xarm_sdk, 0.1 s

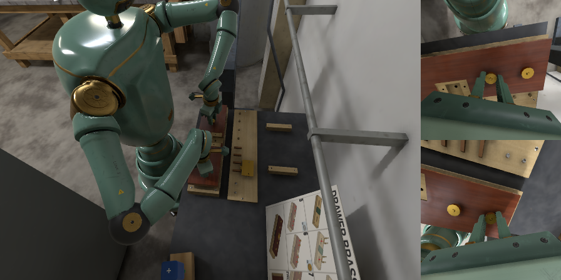R 335 -226 91, 0 -1 -100, 47 -88 1, 23. L 332 44 92, -1 1 -100, 36 93 0, 24. Base. Camera 451 -567 811, -13 56 -82, 99 14 -6
right.set_servo_cartesian([335.1, -226.0, 91.1, 179.7, 0.2, 28.1])
right.set_gripper_position(181)
left.set_servo_cartesian([331.9, 43.5, 91.9, 179.8, -0.4, 158.8])
left.set_gripper_position(184)
base.move(0.0, 0.0, 0.0)

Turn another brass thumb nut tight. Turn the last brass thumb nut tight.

right.set_servo_cartesian([334.5, -225.8, 91.7, 179.7, 0.2, 0.1])
right.set_gripper_position(112)
left.set_servo_cartesian([332.1, 42.4, 92.5, 180.3, -0.3, 130.3])
left.set_gripper_position(104)
